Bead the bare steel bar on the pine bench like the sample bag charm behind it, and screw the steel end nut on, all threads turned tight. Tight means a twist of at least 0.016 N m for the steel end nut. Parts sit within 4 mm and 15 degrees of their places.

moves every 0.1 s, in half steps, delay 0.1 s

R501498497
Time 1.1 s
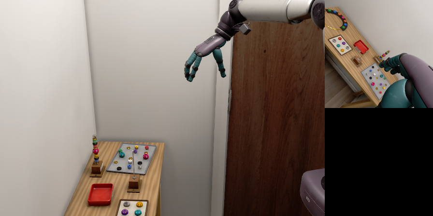C525 R534617564500600500403500475096t515488623i521606624m504606625r487607622l472604602e603553499

R503498497
R505498496 B501499500
R508500493 B503497500
R512500491 B504495500
R515500488 B505494500
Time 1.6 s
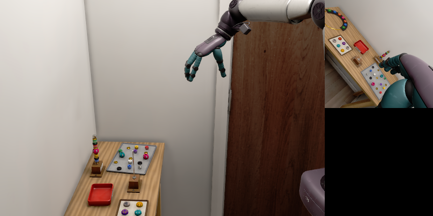C525 R534617564500600500403500475096t515488623i521606624m504606625r487607622l472604602e602552499

R520498486 B506493500
R523498483 B507491500
R525498480 B508490500
R528500479 B509490500
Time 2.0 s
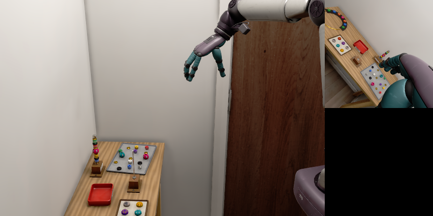C525 R533617565500600500403500475096t515488623i521606624m504606625r487607622l472604602e601551499

R529500476 B509489500
R533500475 B509488500
R536498476 B510488500
R538498475 B511488500
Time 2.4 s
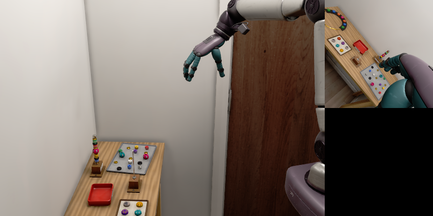C525 R533617565500600500403500475096t515488623i521606624m504606625r487607622l472604602e598549498

R536498471 B511488500
R534500472 B510488500
R535500474 B510488500
R535500474 B510488500
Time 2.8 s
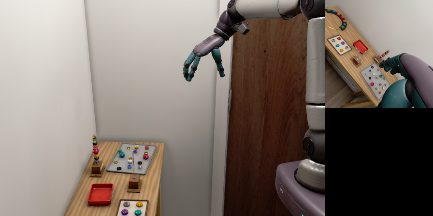C525 R533617565500600500403500475096t515488623i521606624m504606625r487607622l472604602e595547497

R533500475 B509488500
R530498478 B508489500
R529498480 B508491500
R527498481 B507492500
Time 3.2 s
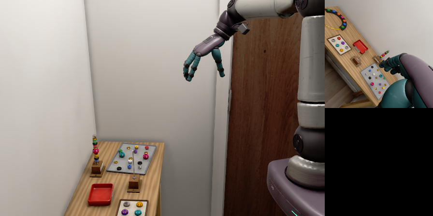C525 R533617565500600500403500475096t515488623i521606624m504606625r487607622l472604602e592545496

R523498481 B506493500
R520500484 B505494500
R515500488 B504496500
R512498491 B502497500
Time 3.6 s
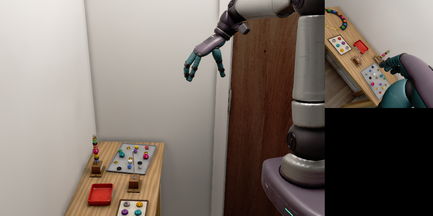C525 R533617565500600500403500475096t515488623i521606624m504606625r487607622l472604602e589545495

hold
hold
hold
hold
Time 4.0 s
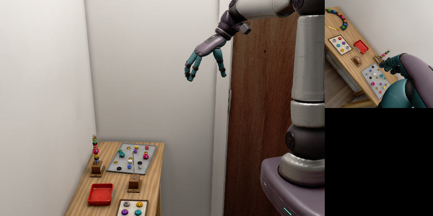C525 R534617564500600500403500475096t515488623i521606624m504606625r487607622l472604602e589544495

hold
Rm500498500
Ri498500500m500481499r500489501l500498501
Ri496500500m500456485r500458494l502476507
Ri495500500m502444462r502436467l506446496
Rm502458456r503448447l507438468
